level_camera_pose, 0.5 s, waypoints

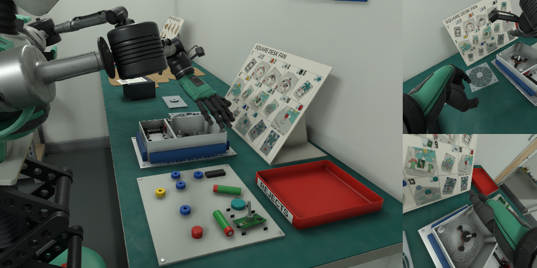R 17 348 877, 6 99 9, 75 1 -67, 26, tips 59 103 73, 26 140 100, 4 147 108, -17 138 105, -40 119 90. L -171 263 1100, 6 95 -29, -98 0 -22, 28, tips 15 -17 124, 15 -76 125, 7 -44 74, -10 -40 66, -21 -39 60. Base. Camera 433, 1 42 91, 100 -2 0
R504587469506599509575501433026t500500500i500500500m500500500r500500500l500500500 L457566525506595471402500478028t500500500i500500500m500500500r500500500l500500500 B500500500

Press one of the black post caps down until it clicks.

R504587469506599509575501433000t464443508i491412526m503396471r507402466l518419471 Lm500500499
